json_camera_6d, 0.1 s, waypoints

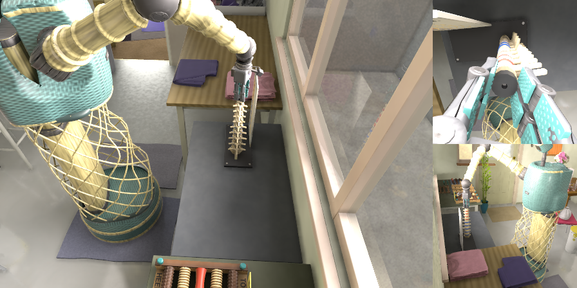R 112 -223 1269, 0 69 73, -43 66 -62, 29. Base. Camera 1171, 0 -69 -72
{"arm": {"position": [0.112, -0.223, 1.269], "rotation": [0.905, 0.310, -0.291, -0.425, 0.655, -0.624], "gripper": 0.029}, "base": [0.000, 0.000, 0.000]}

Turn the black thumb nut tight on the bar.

{"arm": {"position": [0.113, -0.224, 1.270], "rotation": [0.763, 0.470, -0.444, -0.646, 0.552, -0.527], "gripper": 0.027}, "base": [0.000, 0.000, 0.000]}
